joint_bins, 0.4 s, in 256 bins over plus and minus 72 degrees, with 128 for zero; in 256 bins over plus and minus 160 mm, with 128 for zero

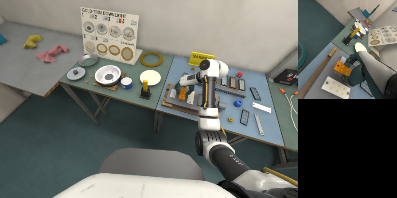R joints 30 6 91 42 -105 -61, 514 -168 72, 2 -1 -100, 26 97 0, 30, tips 15 24 124, 24 68 126, 7 68 125, -10 43 56, -22 41 51. Torso joints 376. Base. Camera 74 1 646, 56 4 -83, 7 -100 0

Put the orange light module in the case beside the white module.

127 128 126 127 130 126 41 128 128 128 128 128 128 128 128 128 128 128 128 128 128 128 128 128 128 128
